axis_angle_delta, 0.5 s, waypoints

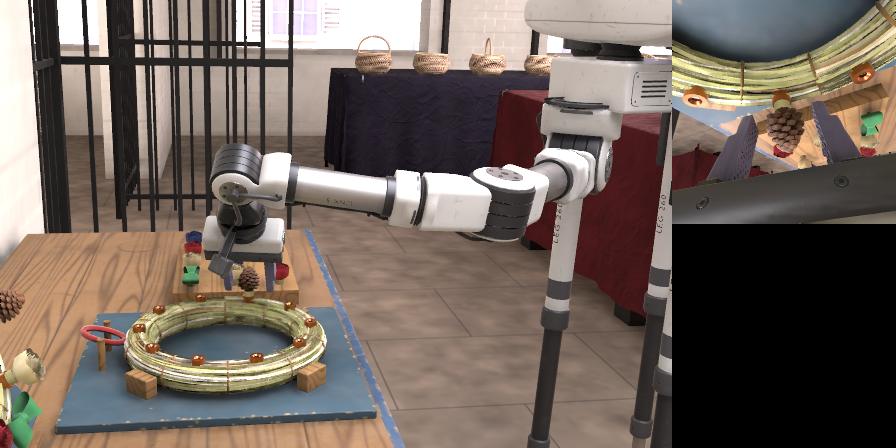R 837 0 82, -22 -48 -85, 91 -42 1, 52. Base. Camera 1174 1117 482, -38 -89 -26, -92 39 2

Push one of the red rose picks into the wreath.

position: -3.1 -2.9 4.3; rotation: 0.57 -0.68 -0.46 3.2
base: 0.0 0.0 0.0
